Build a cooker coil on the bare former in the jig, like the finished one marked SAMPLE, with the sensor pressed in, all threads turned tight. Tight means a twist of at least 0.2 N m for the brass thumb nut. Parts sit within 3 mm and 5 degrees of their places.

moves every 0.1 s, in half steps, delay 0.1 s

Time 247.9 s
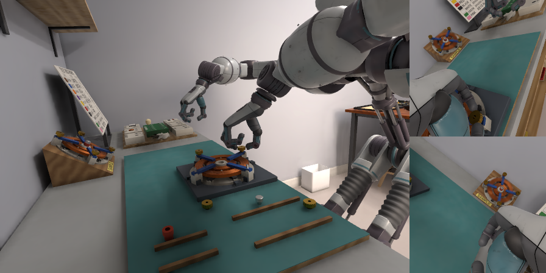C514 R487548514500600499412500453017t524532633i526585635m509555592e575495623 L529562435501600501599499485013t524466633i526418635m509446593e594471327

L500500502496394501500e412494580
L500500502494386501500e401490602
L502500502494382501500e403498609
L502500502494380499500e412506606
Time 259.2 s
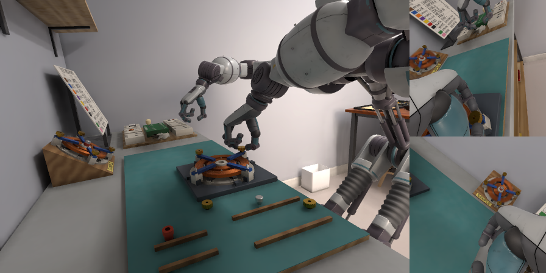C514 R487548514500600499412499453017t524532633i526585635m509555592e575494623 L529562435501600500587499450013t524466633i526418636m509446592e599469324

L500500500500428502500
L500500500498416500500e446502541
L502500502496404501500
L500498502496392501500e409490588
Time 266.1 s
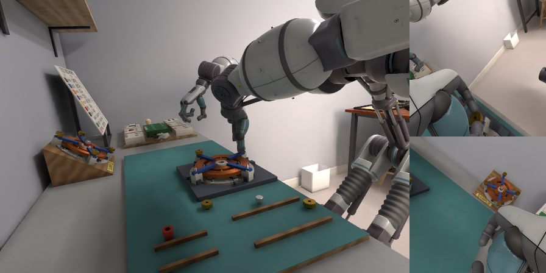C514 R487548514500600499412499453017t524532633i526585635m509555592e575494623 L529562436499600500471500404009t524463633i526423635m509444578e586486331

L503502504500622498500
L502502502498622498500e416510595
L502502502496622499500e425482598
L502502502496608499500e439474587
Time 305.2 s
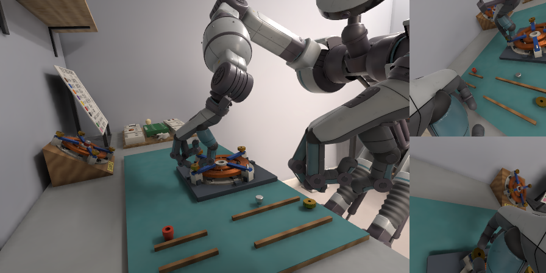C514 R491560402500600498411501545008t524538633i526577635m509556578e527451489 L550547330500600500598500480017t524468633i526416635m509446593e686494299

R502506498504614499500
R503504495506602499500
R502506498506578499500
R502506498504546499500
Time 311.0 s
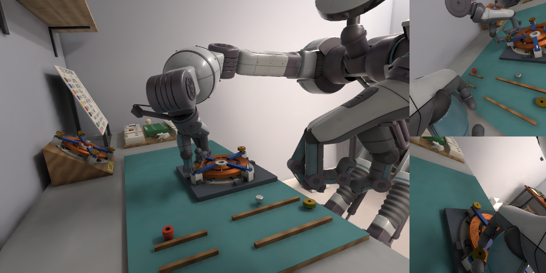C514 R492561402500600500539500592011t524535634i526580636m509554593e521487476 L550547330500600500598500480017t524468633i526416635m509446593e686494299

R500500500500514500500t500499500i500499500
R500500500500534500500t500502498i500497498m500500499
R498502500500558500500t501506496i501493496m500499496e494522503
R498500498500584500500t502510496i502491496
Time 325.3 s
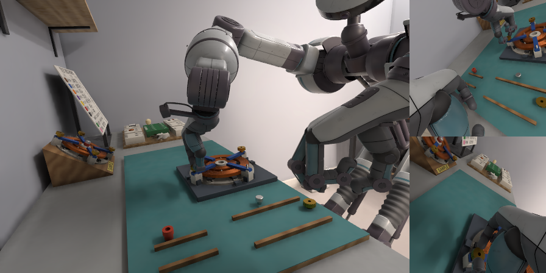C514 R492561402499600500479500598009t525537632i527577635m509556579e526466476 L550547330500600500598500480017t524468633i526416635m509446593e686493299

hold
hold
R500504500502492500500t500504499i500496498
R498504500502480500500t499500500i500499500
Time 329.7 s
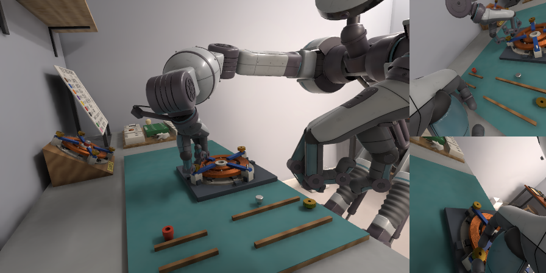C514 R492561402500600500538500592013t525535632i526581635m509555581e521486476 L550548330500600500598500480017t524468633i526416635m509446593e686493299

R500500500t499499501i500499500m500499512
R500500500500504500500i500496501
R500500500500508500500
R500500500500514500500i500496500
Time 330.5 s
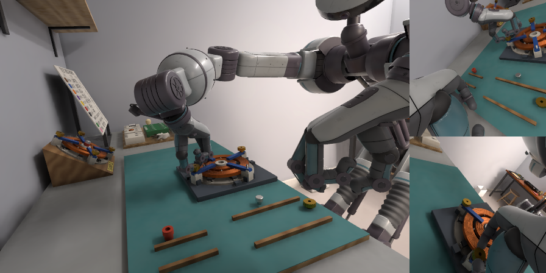C514 R492561401499600500572500569008t524537633i526577635m509554590e521490477 L550548330500600500598500480017t524468633i526416635m509446593e686493299

R495502497500618500500m500500496e478522562
R496500499498620498500t502512495i503486494m500500496e473510592
R494500499498622498500m500500496
R494502501498622498500m500500496e473498630
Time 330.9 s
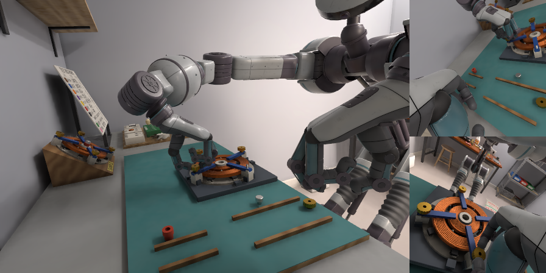C514 R491561401499600501600502490007t524538633i527577635m509553585e516493494 L550547330500600500598500480017t524468633i526416635m509446593e686493299

R494502503498622498500t501512495m500500496e480484637
R496502503496620499500e491468641
R497502505496610501500m500501497
R497502505496602501500e508442598 Le500500500
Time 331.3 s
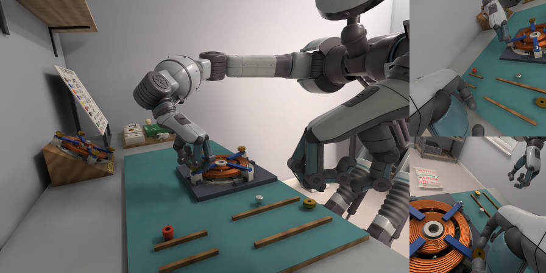C514 R490561401500600502559502419007t524537633i528577635m509554581e514486519 L550547330500600500598500480017t524468633i526416635m509446593e686494299

R499502504496592501500
R499502504496580501500m500501498e519414543
R499502504498572500500
R501504504498566502500e537372476
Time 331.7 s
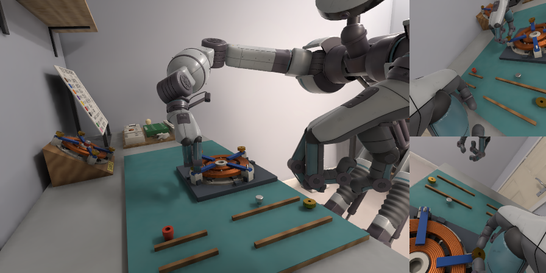C514 R490561401501600501502501400008t524537633i528577635m509555579e518468528 L550547330500600500598500480017t524468633i526416635m509446593e686493299

R501504504498552502500
R501502504500536502500
R501504504500528502500
R501504504500526502500
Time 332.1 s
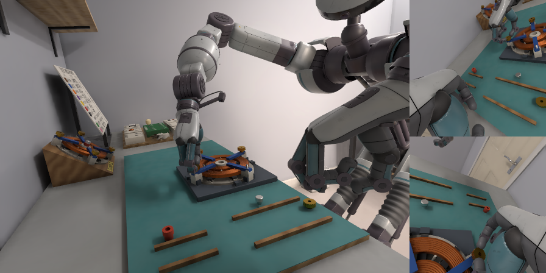C514 R490561401500600500472500404008t523537633i528576636m509555578e525448519 L550548330500600500598500480017t524468633i526416635m509446593e686493299

R501502504502526502500e544424434
R499502504502526502500e540436439
R501504504502526500500t503513495i501487493e531456454
R501504504502526500500e520474472
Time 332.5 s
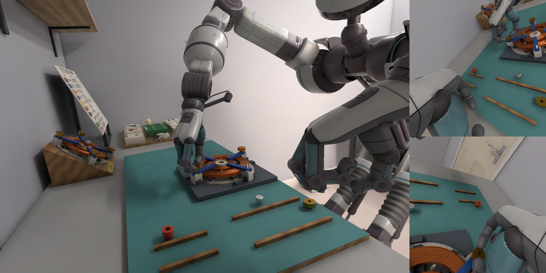C514 R490561402501600500454500411008t523537633i527577636m509555578e532435508 L550547329500600500598500480017t524468633i526416635m509446593e686493299

R501504504502528502500t503511496i501489494e513484482
R501504506502534502500t503512496i502488494e503496495
R501504504500540502500t502512495i502487493e485520517
R501504504500544502500t502512495e471540533
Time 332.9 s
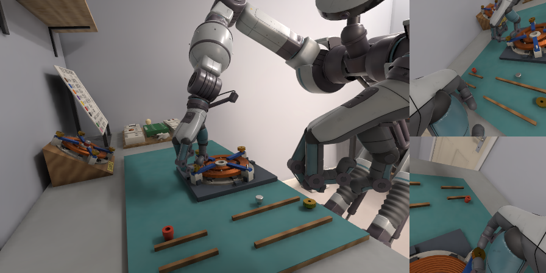C514 R490561402501600501434501425008t525538633i526577635m509555578e533435508 L550548329500600500598500480017t524468633i526416635m509446593e686493299

R501502504500546502500e472542525
R501502504500548502500
R503502504502570502500e503502457
R503502504502598502500e518490414
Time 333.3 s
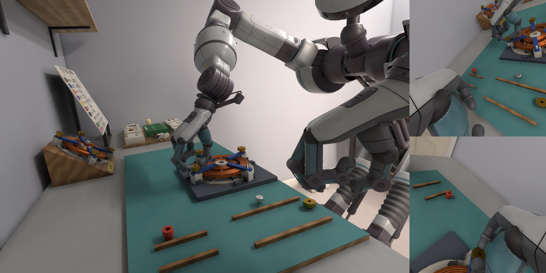C514 R490561402501600500410501456008t526537633i526577635m509555578e530440508 L550547330500600500598500480017t524468633i526416635m509446593e686493299

R504502501502612502500
R504502501503610504500e520508391
R504502499502606502500e495546420
R504502497504604501500e462600454
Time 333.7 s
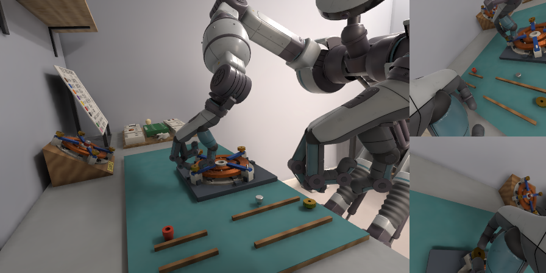C514 R491561402500600499406500533008t525537633i526577635m509555578e531443489 L550547329500600500598500480017t524468633i526416635m509446593e686493299

R502502500504598499500e457612463
R502502500504582499500e470596464
R504502497504562501500
R502502498502532500500
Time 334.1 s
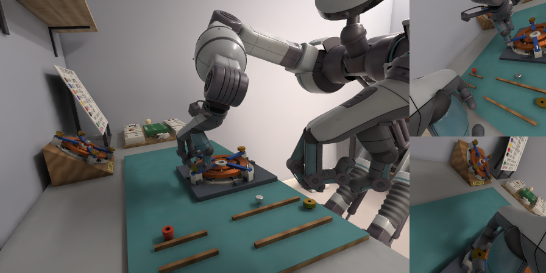C514 R492561402500600500441500581009t525537633i526576635m509555578e525461483 L550548330500600500598500480017t524468633i526416635m509446593e686493299

R502502500502510500500
R500502500
Rt501511496i502489495
R500502500500502500500t502514494i503486493
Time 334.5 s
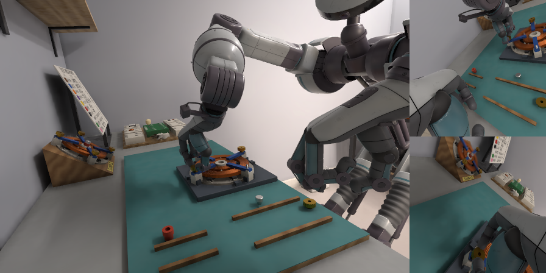C514 R492561402500600500444500583008t525537633i526577635m509555578e525462482 L550547330500600500598500480017t524468633i526416635m509446593e686493299

R500504500500510500500t501513495i502487494
R500504498500520500500t502514494i503486493
R500504498502530500500t502515494
R500504498502538500500
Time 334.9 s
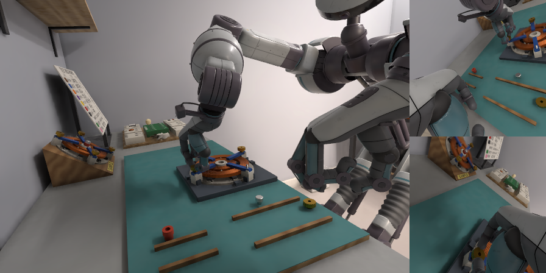C514 R492561402500600500456500590008t525537633i527577635m509555578e525465480 L550547330500600500598500480017t524468633i526416635m509446593e686493299

R500504498500540500500i502485493
R500504498500538500500e503516481
R500504498500532500500
R500504498502524500500
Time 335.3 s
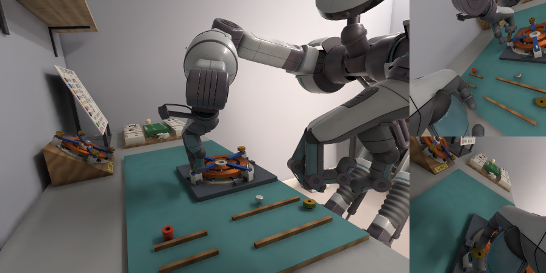C514 R492561402500600500481500598008t524537633i527577635m509555578e525468476 L550547330500600500598500480017t524468633i526416635m509446593e686493299

hold
hold
R500500500
hold
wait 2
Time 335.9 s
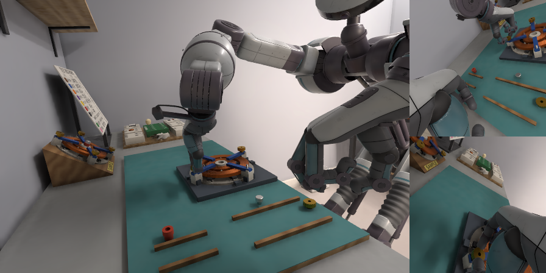C514 R492561402500600501486499599008t524537633i527576635m509555578e525469475 L550547330500600500598500480017t524468633i526416635m509446593e686493299

hold
R500502498500494500500t501508497i501492496
R498502498500482500500t500500499i500499500
R498502500500460500500t500499500i500501500
R498502502500438500500t500499500e498468535
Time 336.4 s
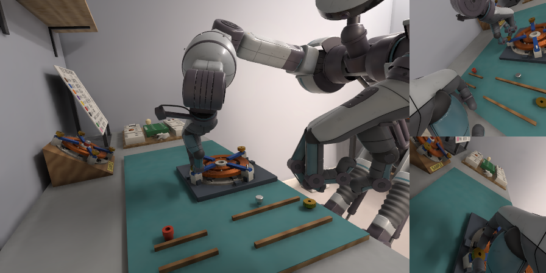C514 R492561402500600501472499596010t524536632i526578636m509555578e525467477 L550547330500600500598500480017t524468633i526416635m509446593e686493299

R498502502498412498500t500499500
R497502505498392498500t500498500i500500499e482472586
R499502504498382498500t500496500i500502499e466508615
R497500505498380500500e465522630
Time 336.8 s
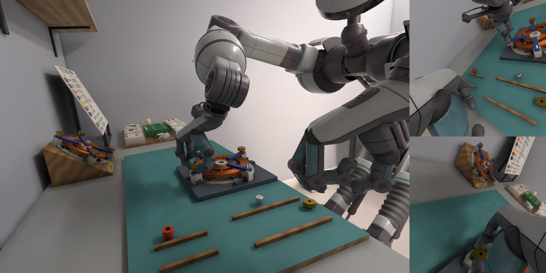C514 R491562402501600501416500554013t525534633i526580635m509555578e522463493 L550547329500600500598500480017t524468633i526416635m509446593e686493299

R496502503496380501500t500499500i500502500
R496498501496380499500t500502500i500502500m500499502e485506630
R498500500496386499500m500499507e492508621
R498498498496394499500m500498509e497508604
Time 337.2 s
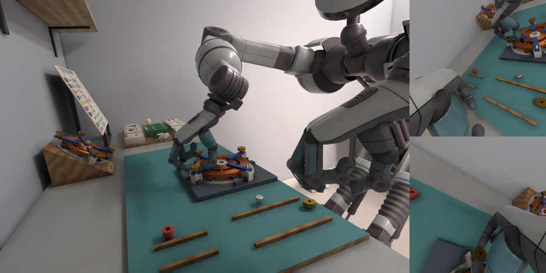C514 R491562402500600502404500472014t525534633i526582635m509554581e518465517 L550548330500600500598500480017t524468633i526416635m509446593e686494299

R496498501496408499500m500499509
R496498499495424497500m500500507
R496500499495434497500t500500501i500499500m500501505e499514545
R498500498495438497500
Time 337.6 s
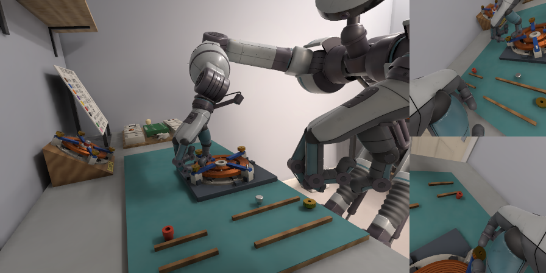C514 R491562402499600502436501423013t525534633i526582635m509554591e518468530 L550547330500600500598500480017t524468633i526416635m509446593e686493299

R498498498495442497500m500501502
R498500498497444496500
R496500499498446498500
R496500499498446498500
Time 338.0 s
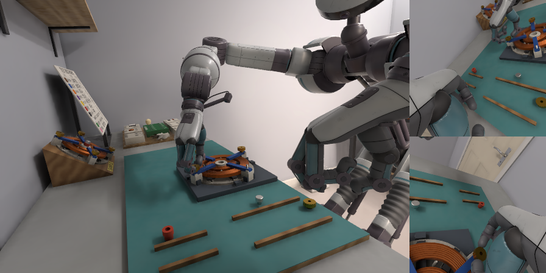C514 R490561402499600501472500404013t525534633i526581635m509555593e517474534 L550547330500600500598500480017t524468633i526416635m509446593e686493299

R498502498499444496500
R500502498499438496500
R499500496500436498500
R499500496500434498500e490566463
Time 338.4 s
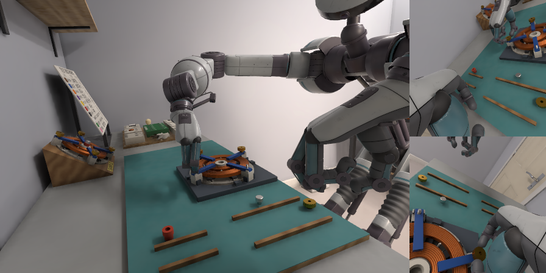C514 R490562402499600500516500401013t525534633i526581635m509555593e515490534 L550547330500600500598500480017t524468633i526416635m509446593e686493299

R501500496500424498500
R502500498502412498500e492548418
R501500496502402498500
R503500495502392498500e503518372
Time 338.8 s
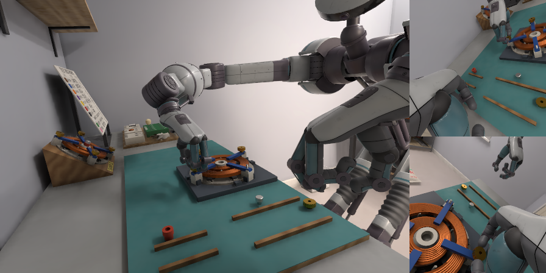C514 R490561401499600499570500428013t525534633i526581635m509555593e513501519 L550547330500600500598500480017t524468633i526416635m509446593e686494299

R506504497504384497500
R504498497504380499500e517494349
R506502499506380501500
R504498499504380501500e528480376
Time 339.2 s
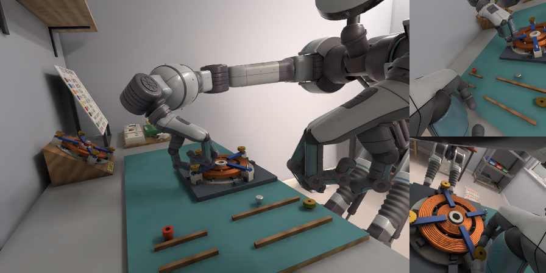C514 R491562401500600498600500505013t525534633i526581635m509555593e516502493 L550548330500600500598500480017t524468633i526416635m509446593e686494299

R504496499504380501500e529466396
R504496501505384503500e527434420
R505498503505394503500e523420443
R503498504505414503500
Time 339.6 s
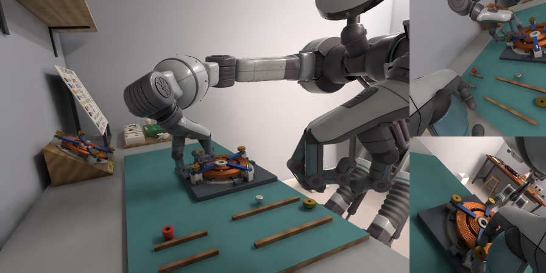C514 R492562401501600498564501577013t525534633i526581635m509555593e521491477 L550547330500600500598500480017t524468633i526416635m509446593e686493299

R501500504505436503500e508468488
R499500504503464504500
R498498502502488502500
hold
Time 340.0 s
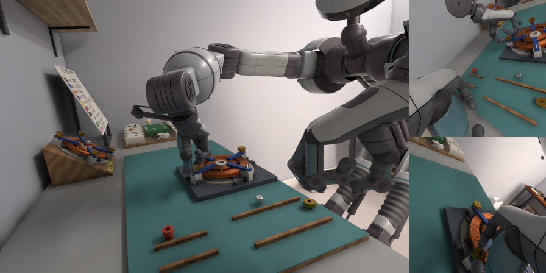C514 R492562402500600500538500592013t524534634i526581635m509555593e521486476 L550548330500600500598500480017t524468633i526416635m509446593e686494299

hold
Ri500498500
R498500500500502502500i500495500
R498500498500506500500
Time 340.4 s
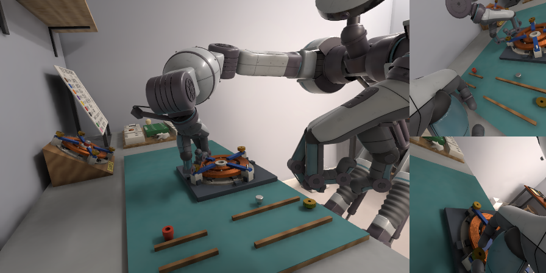C514 R492562402500600500539500592012t524534634i526579635m509555593e521487476 L550547330500600500598500480017t524468633i526416635m509446593e686494299

R500500498500514500500i501495500
R500502498500534500500t500503499i501498499
R500500498500558500500t500508497i501493497m500500497e496518503
R497500496500586500500t501513495i502489494m500499496e494518515
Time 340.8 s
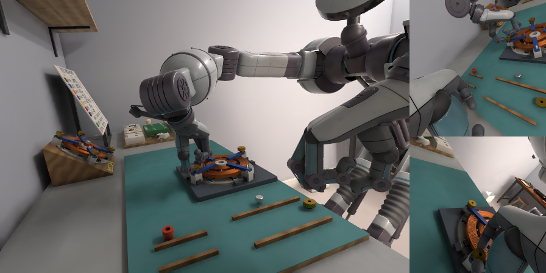C514 R492562402500600500560500580010t524535633i527577635m509555592e521489476 L550547330500600500598500480017t524468633i526416635m509446593e686494299

R497500496500608500500t501513495i502488494
R497502496500618500500t501513495i502487494m500500496e478520564
R495502497498620500500m500500496
R495500497498620500500m500500496e470506612
